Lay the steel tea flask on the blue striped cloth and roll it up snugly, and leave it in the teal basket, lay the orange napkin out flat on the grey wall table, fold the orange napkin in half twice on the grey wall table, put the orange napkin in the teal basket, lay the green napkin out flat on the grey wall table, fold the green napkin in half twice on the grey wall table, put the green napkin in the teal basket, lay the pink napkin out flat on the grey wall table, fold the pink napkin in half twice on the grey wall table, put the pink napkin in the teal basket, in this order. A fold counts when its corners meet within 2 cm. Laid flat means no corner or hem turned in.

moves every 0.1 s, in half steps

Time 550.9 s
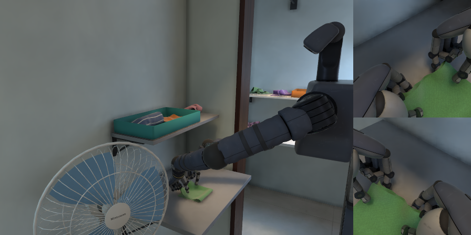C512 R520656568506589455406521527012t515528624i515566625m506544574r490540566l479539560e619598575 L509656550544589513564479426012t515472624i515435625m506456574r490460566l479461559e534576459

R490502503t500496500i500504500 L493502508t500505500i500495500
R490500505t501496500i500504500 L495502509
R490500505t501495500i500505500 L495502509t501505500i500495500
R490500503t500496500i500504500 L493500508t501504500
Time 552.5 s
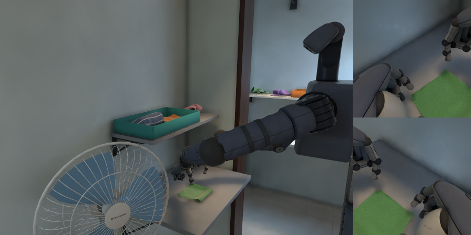C512 R530638570491594467405502532033t515514624i515580625m506544574r490540566l479539560e636605580 L512639541527594522569498427033t515486624i515420625m506456574r490460566l479461559e529566439

R520478497504500506500 L511478483504500506500
L504494495501500503500
L499502502
hold
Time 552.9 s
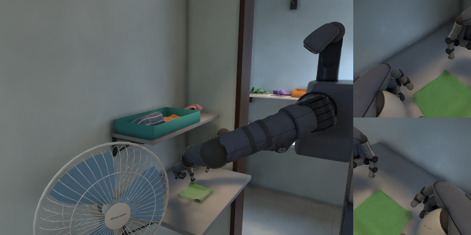C512 R531637569489594467405500532034t515513624i515580625m506544574r490540566l479539560e639606581 L513637540525594524569500428033t515487624i515420625m506456574r490460566l479461559e529566435

hold
hold
L503498499
hold
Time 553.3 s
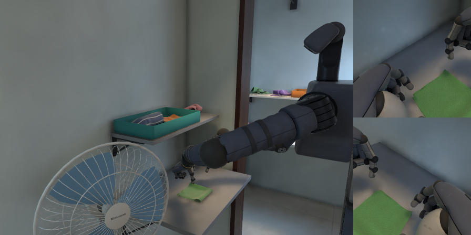C512 R531637569489594467405500532034t515513624i515580625m506544574r490540566l479539560e639606581 L513637540525594524569500427033t515487624i515420625m506456574r490460566l479461559e529565435

hold
hold
hold
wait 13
R505506487 L508496486501500503500
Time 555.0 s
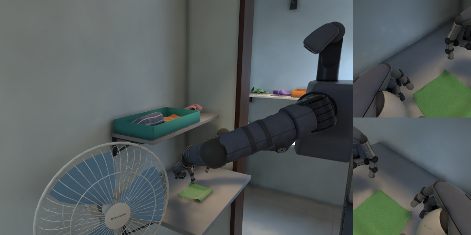C512 R531637569489594467405500532034t515513624i515580625m506544574r490540566l479539560e639606581 L513637540525594524569500427033t515487624i515420625m506456574r490460566l479461559e529565435

R510512469503502497500 L513490471502502505500
R517518451507502494500 L523486453502502507500e508492447
R521520441507502494500 L530484441503502510500e513490434
R521524440507502494500 L532486433503502510500
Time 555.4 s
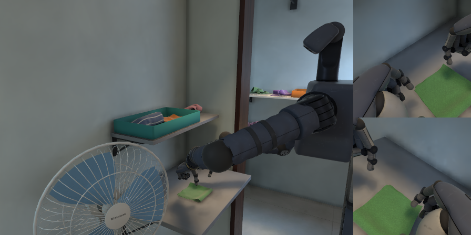C512 R534640560492595471406502533034t515513624i515580625m506544574r490540566l479539560e640609576 L517634531520595525568505427033t515487624i515420625m506456574r490460566l479461559e531564424

R518524447507502492500e502512477 L534488436503502510500
R515522456505502491500e496502494 L535492437502502511500
R512522468505502491500e494496504 L537494437504504512500
R511522478505502493500e496498500 L537498437505504510500
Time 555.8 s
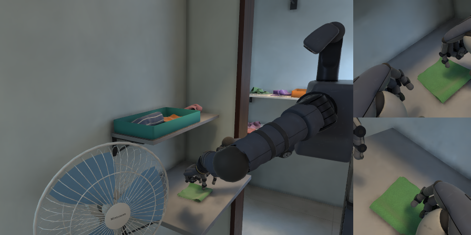C512 R538646550497597476407506535034t515513624i515580625m506544574r490540566l479539560e640610574 L525632516511596527566513426033t515487624i515420625m506456574r490460566l479461559e538564408

R508520484504502495500e498502493 L537502437507504509500
R507520488 L540504436506504511500
R506520490503500497500 L540504436506504511500
R505518491 L539506438506506511500
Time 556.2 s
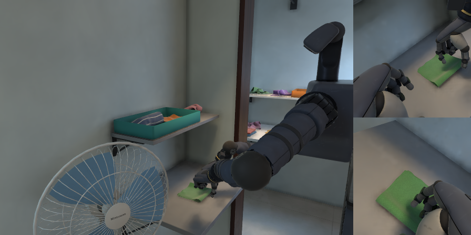C512 R540650547500598478407508536034t515513624i515580625m506544574r490540566l479539560e640611572 L533632502504595531562522425033t515487624i515420625m506456574r490460566l479461559e547562394

R503516493501500496500 L539510438507506509500
R502516494501502496500 L541512439507504509500
R501514496 L540512442506504511500
R501512498501500498500 L533512453505504508500
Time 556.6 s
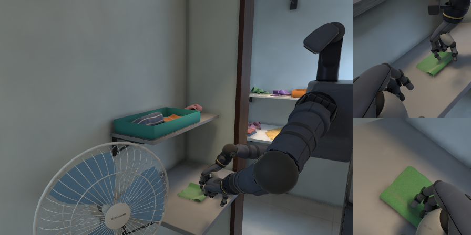C512 R540654546502598479408509537034t515513624i515580625m506544574r490540566l479539560e640611570 L542634489498593536557531424034t515487624i515420625m506456574r490460566l479461559e557558383

R500508500 L525510469504504506500
R500504500501500498500 L512506485
hold
L498500499
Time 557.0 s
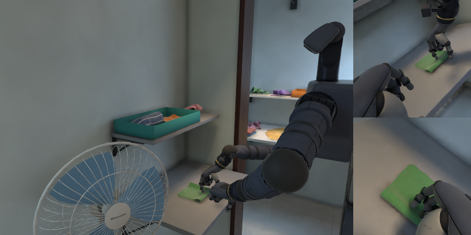C512 R541655546503598480408511537034t515513624i515580625m506544574r490540566l479539560e639611570 L545636484496592538555534424034t515487624i515420625m506456574r490460566l479461559e559556380

hold
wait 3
L499500502
hold
L500500500
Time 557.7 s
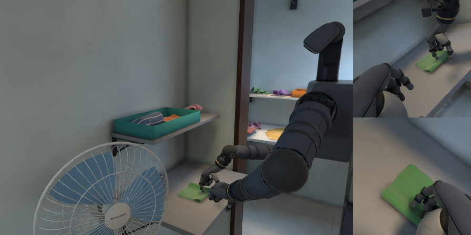C512 R541655546503598480408510537034t515513624i515580625m506544574r490540566l479539560e639611570 L545636484496592538555534424034t515487624i515420625m506456574r490460566l479461559e559556381

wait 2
R500502500
R500504500
R500504500
R500506500
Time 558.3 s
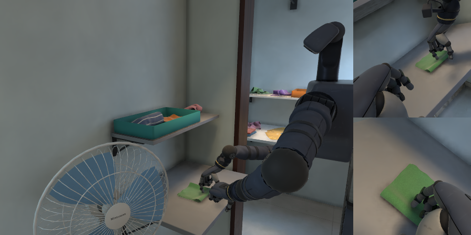C512 R540656546503598480408510537034t515513624i515580625m506544574r490540566l479539560e639611570 L545636484496592538555534424034t515487624i515420625m506456574r490460566l479461559e559556381

R500506500
R500506500
R502506501
R502506501
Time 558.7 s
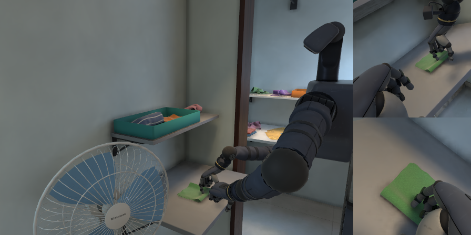C512 R540657546503598480408510537034t515513624i515580625m506544574r490540566l479539560e640611570 L545636484496592538555534424034t515487624i515420625m506456574r490460566l479461559e559556381

R500506500
R500506500
R500506500
R500504500
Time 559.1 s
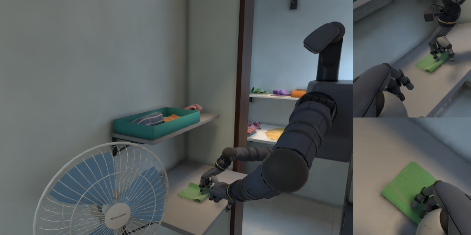C512 R540658546503598480408511537034t515513624i515580625m506544574r490540566l479539560e640612569 L545636484496592538555534424034t515487624i515420625m506456574r490460566l479461559e559556381

R500504500
R500506500
hold
hold
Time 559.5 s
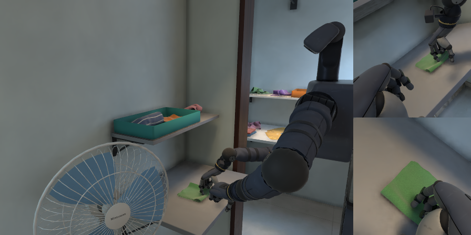C512 R540659546503598480408510537034t515513624i515580625m506544574r490540566l479539560e640612569 L545636484496592538555534424034t515487624i515420625m506456574r490460566l479461559e559556381

R502504501
hold
Ri499501501
R500506500
R503506499
R508506497
R514506492
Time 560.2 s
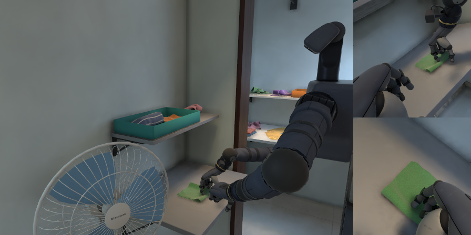C512 R541659546502598480408509537034t515513624i514581626m506544574r490540566l479539560e640612569 L545636484496592538555534424034t515487624i515420625m506456574r490460566l479461559e559556381

R518506492
R519506490501500498500i501498500
R519506490
R519504490i501497499
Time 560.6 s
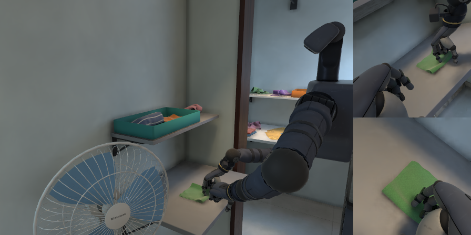C512 R544659544502598480408509537035t515513624i515582626m506544574r490540566l479539560e643613568 L545636484496592538555534424034t515487624i515420625m506456574r490460566l479461559e559556381

R518504492
R516504491i500497499
R516504491i500498500
R517504489
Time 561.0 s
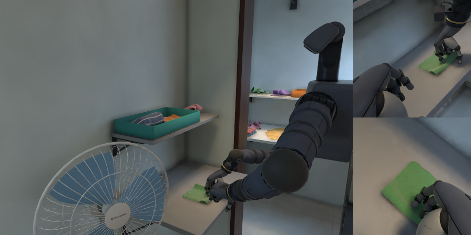C512 R548659542502598480408509537034t515513624i515580625m506544574r490540566l479539560e646614568 L545636484496592538555534424034t515487624i515420625m506456574r490460566l479461559e559556381

R517504489
R516504491
R516506491
R518506492i500499501
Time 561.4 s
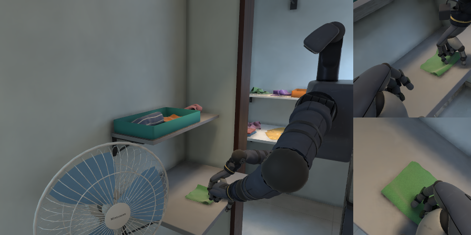C512 R551659540502598480408509537034t515513624i515580625m506544574r490540566l479539560e649615567 L545636484496592538555534424034t515487624i515420625m506456574r490460566l479461559e559556381

R519506490
R519506490
R519506490
R519506490i500497500
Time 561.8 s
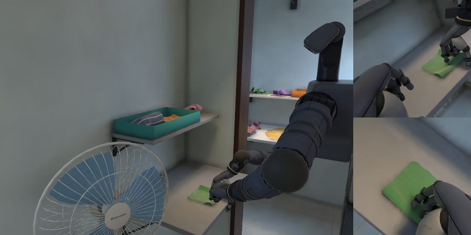C512 R554659538502598481407509537034t515513624i515581626m506544574r490540566l479539560e652616567 L545636484496592538555534424034t515487624i515420625m506456574r490460566l479461559e559556381

R519506490
R519506490
R517506489
R516506491i500497499
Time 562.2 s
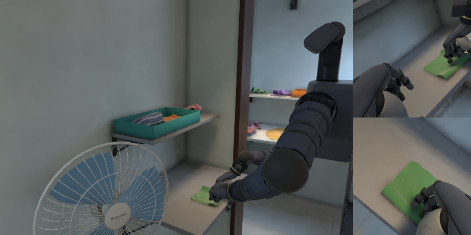C512 R557659536502598480408509537034t515513624i515581626m506544574r490540566l479539560e655616566 L545636484496592538555534424034t515487624i515420625m506456574r490460566l479461559e559556381

R518506492
R519504490
R519504490
R516504491
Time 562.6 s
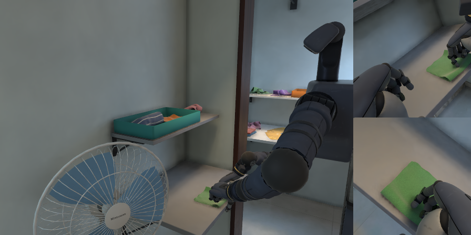C512 R561659534502598480408509537033t515513624i515579625m506544574r490540566l479539560e658617565 L545636484496592538555534424034t515487624i515420625m506456574r490460566l479461559e559556381

R516504491i500499501
R516504491i500500501
R519506490
R519506490
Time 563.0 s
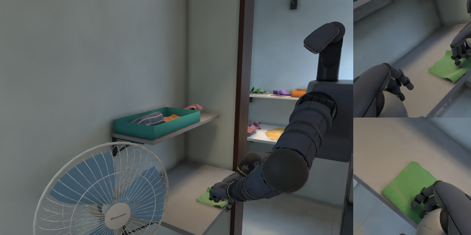C512 R564659532502598480408509537034t515513624i515581626m506544574r490540566l479539560e660617565 L545636484496592538555534424034t515487624i515420625m506456574r490460566l479461559e559556381

R519506490
R519506490
R517506489
R516506491i501498500
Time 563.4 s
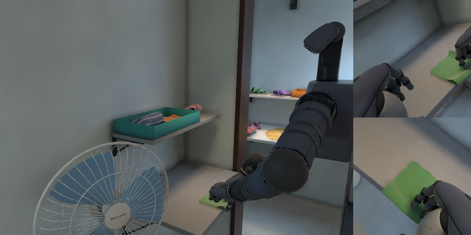C512 R567659530502598480407509537034t515513624i515581626m506544574r490540566l479539560e663618564 L545636484496592538555534424034t515487624i515420625m506456574r490460566l479461559e559556381

R513504494
hold
Ri500498500
hold
R500500500502500501500
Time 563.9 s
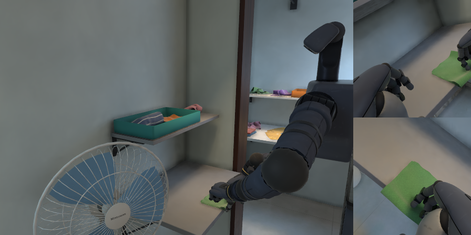C512 R569659529502598480407509537034t515513624i515580626m506544574r490540566l479539560e664618563 L545636484496592538555534424034t515487624i515420625m506456574r490460566l479461559e559556381

R503496499506504507500
R503494497514508514500
R501498496519510518500i499501500
R500504496522510521500t500499500i499503500
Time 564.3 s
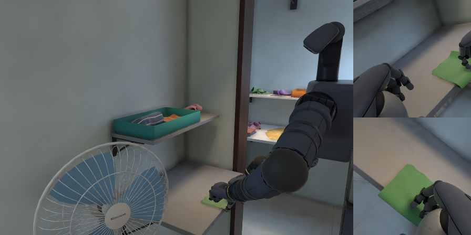C512 R569658529492599490409497542033t515513624i515579626m506544574r490540566l479539560e668618560 L545636484496592538555534424034t515487624i515420625m506456574r490460566l479461559e559556381

R500506496524510522500i500503500
R500506496522508521500t500498500
R499508497522508521500
R499508497524510522500i500501500e511502476
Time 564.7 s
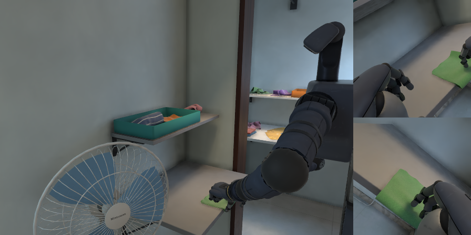C512 R568660529476597508414475545036t515512624i515582626m506544574r490540566l479539560e672619554 L545636484496592538555534424034t515487624i515420625m506456574r490460566l479461559e559556381

R500508496524510522500e507502477
R500508496522510521500t500499500i500501500e504502478
R502510494522510521500i500501500
R502510494524508522500t500498500i500501500
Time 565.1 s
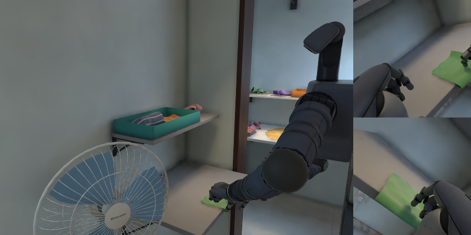C512 R568661528462589526424454546037t515511624i515583626m506544574r490540566l479539560e673620548 L545636484496592538555534424034t515487624i515420625m506456574r490460566l479461559e559556381

R500510494524508522500t500499500i500501500
R500508494522510521500t500499500i500501500
R500508494522510521500t500499500i500501500
R500510496520508521500t500501500i500499500
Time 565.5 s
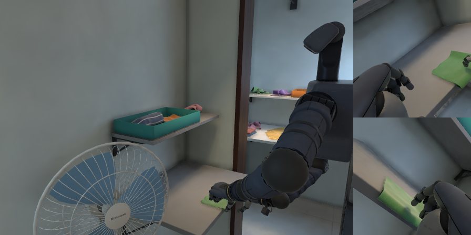C512 R567663528450575544436434541039t515510624i515584626m506544574r490540566l479539560e670620543 L545636484496592538555534424034t515487624i515420625m506456574r490460566l479461559e559556381

R493504502514504514500t500501500i500499500
R486498509507502505500t500502500i500498500
R482496514502502501500t500505500i500496500m500500499
R480496514501500503500t500503500i500498500m499500500
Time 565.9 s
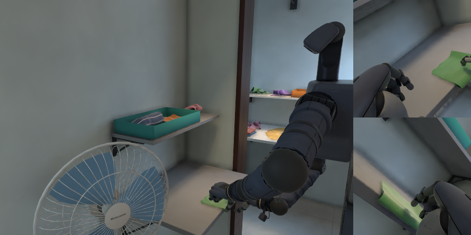C512 R565663529447568550442428537036t515512624i515581626m506544574r490540566l479539560e666620542 L545636484496592538555534424034t515487624i515420625m506456574r490460566l479461559e559556381

R480498512t500504500i500496500m500500499
R483498511501500503500t500502500m500500501
R491494507501500503500t500503500i500496500m501500500
R499492502501500503500t501507499i501492499m500500498r500500498l500500498
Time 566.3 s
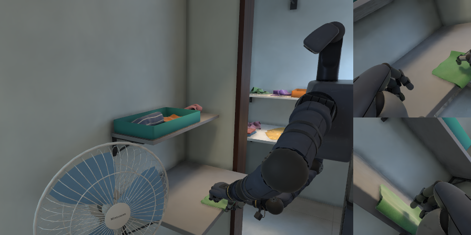C512 R561662531445567550443426536030t515515624i515578626m506544574r490540566l479539560e663620543 L545636484496592538555534424034t515487624i515420625m506456574r490460566l479461559e559556381

R505494498501500503500t501500500i500499500m499500500r499500500l501500500
R505494498501500503500t500504500i500495499m500500499r500500499l501500500
R503494497503500503500t499501500i499499500m500500501r500500501l500500501
R503494497t500502500i500497500
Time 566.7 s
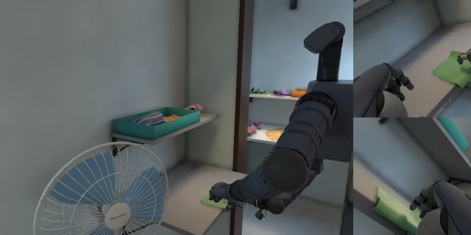C512 R562660531444565551445424535023t515520624i515572625m506544573r490540565l479539559e664620543 L545636484496592538555534424034t515487624i515420625m506456574r490460566l479461559e559556381

R503494499501500503500t500506499i500494499m500500499r500500499l500500499
R502496501501500503500t500504500i500496500m500500501r500500501l501500500
R500496500501500503500r500500501
R500496500501500503500t500502501i500498501r500500501l500500501
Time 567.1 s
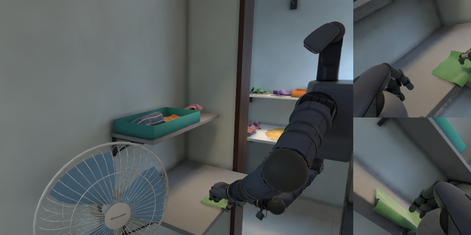C512 R562659531442563552446423535017t515524624i515569625m506543574r490540566l479539559e664620543 L545636484496592538555534424034t515487624i515420625m506456574r490460566l479461559e559556381

R501496498503500503500t500503500
Rt500501500i499500500
R502498501t500504499i500495499m500500499r500500499l500500499
Rt500502501i500499500m500501500r500500499l501500500
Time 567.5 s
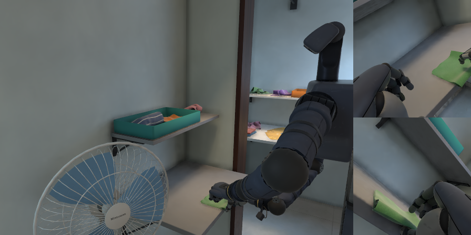C512 R562659531441562553448422534014t515526624i515567625m506543574r490540566l479539560e664620543 L545636484496592538555534424034t515487624i515420625m506456574r490460566l479461559e559556381

Rt500502500i501496499m500500499
Rt500506499i501493498m500500498r500500498l500500498
Rt499500500i500501500m500500501r500500501l500500501
Rt500498500r500500501l500500501
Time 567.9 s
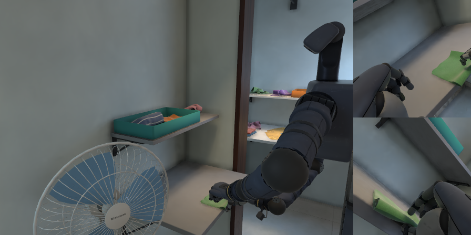C512 R562659531442562553448422534009t515530624i516563625m506543573r490540565l479539559e664620543 L545636484496592538555534424034t515487624i515420625m506456574r490460566l479461559e559556381

hold
hold
R501500498501500503500t500502500i499499500
R501500496t500503500i500498500m500500499l500500499
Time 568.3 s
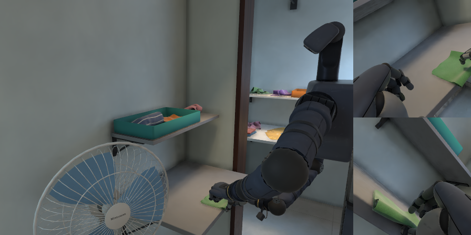C512 R562659530441561553448421533012t515528624i515565625m506544574r490540566l479539560e664620543 L545636484496592538555534424034t515487624i515420625m506456574r490460566l479461559e559556381

R501498496501500503500t500507499i500494499m500500497r500500498l500500498
R501498498501500503500t500504500i500496500m499500500r499500500l501500500
R501500498501500503500i500497500m500500501r500500501l500500501
R503502499503500503500t500502501i500498501r500500501l500500501
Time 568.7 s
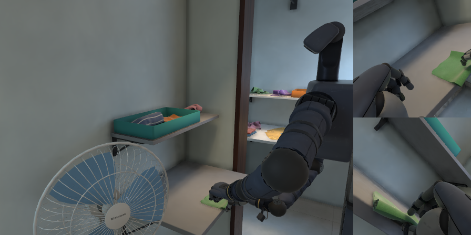C512 R563658530440559553450420532005t515533624i516561625m506544574r490540566l479539560e664620543 L545636484496592538555534424034t515487624i515420625m506456574r490460566l479461559e559556381

R503504499t500503500i501496500
R503502499501500503500t500504500i501496500
R503502499501500503500t500504500i501495500
R502504501501500503500t500504500i500496500
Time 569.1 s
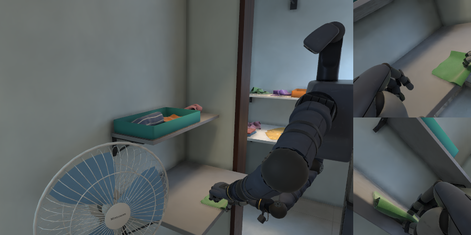C512 R563659530439557554451418531000t515537624i517556626m506544574r490540566l479539560e663620542 L545636484496592538555534424034t515487624i515420625m506456574r490460566l479461559e559556381

R500502500t500504500i500495500
Rt499504500i500495500
Rt500504500i501495499
Rt500506500i501493498
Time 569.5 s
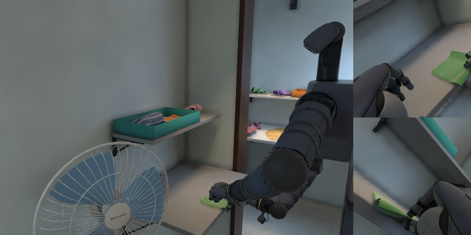C512 R563659530438557554452418531000t515538625i516554626m506544574r490540566l479539560e663620542 L545636484496592538555534424034t515487624i515420625m506456574r490460566l479461559e559556381

Rt500508499
Rt501506498i501494498
Rt501511496i502488496m500500498r500500498l500500498
Rt502515494i503484494m500500497r500500497l501500497
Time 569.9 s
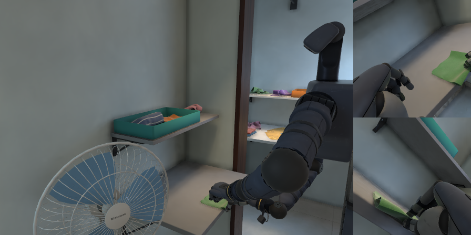C512 R563659530438557554452418531000t515539625i516554626m506544573r490540565l478539559e663620542 L545636484496592538555534424034t515487624i515420625m506456574r490460566l479461559e559556381

Rm500500497r500500497
Rm500500497r500500497l501501497
Rt501515495m500500497r500500497
Rm500500497r500500497l500500498
